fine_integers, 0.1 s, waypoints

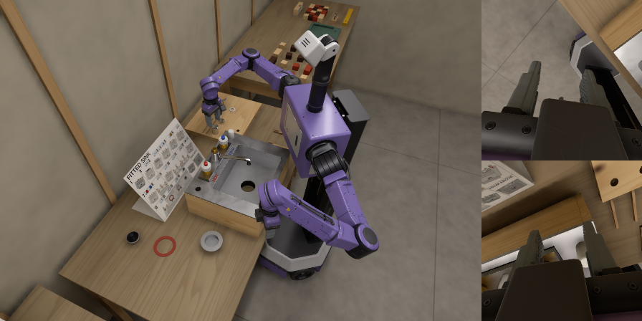R 439 -270 254, -2 2 -100, -75 -66 0, 52. L 340 399 327, 0 0 -100, 0 -100 0, 51. Base. Camera 540 917 1323, -13 -64 -76, -98 20 0
43940,-27018,25434,-28513,12957,424,5170,33977,39905,32669,31404,-3,38,5098,0,0,0

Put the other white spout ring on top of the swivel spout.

42278,-33605,23019,-28053,14109,398,5170,33965,39891,32676,31410,0,-1,5098,1,-3,6
